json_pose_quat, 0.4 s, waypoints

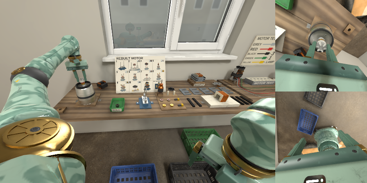R 410 13 123, 1 0 -100, 0 -100 0, 110. L 299 760 175, -2 0 -100, -94 35 2, 33. Base. Head 50 32. Camera 197 69 454, 55 65 -53, 77 -64 0
{"right": {"position": [0.410, 0.013, 0.123], "rotation": [0.000, -1.000, -0.001, -0.005], "gripper": 0.110}, "left": {"position": [0.299, 0.760, 0.175], "rotation": [0.005, 0.572, -0.821, -0.006], "gripper": 0.033}, "base": [0.000, 0.000, 0.000], "head": [0.873, 0.558]}

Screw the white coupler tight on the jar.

{"right": {"position": [0.411, 0.013, 0.123]}, "left": {"position": [0.301, 0.759, 0.176], "rotation": [0.008, 0.196, -0.980, -0.001], "gripper": 0.023}}
